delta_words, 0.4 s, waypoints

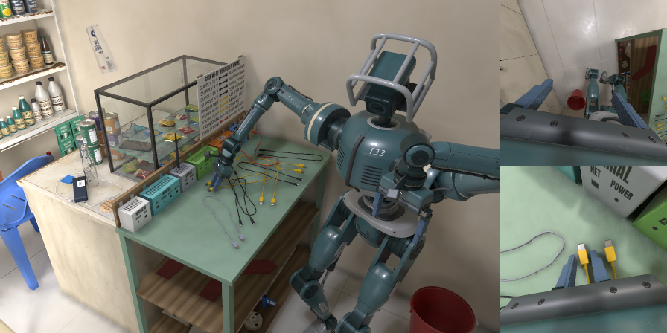R -143 997 1422, -39 91 -16, -37 0 93, 27. L 370 626 742, 0 100 0, -58 0 82, 110. Base. Camera 1800, 1 53 85, 100 -2 0

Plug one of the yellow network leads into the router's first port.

R left 1 down 10 tipaway 0 close 27 L right 0 B500500500
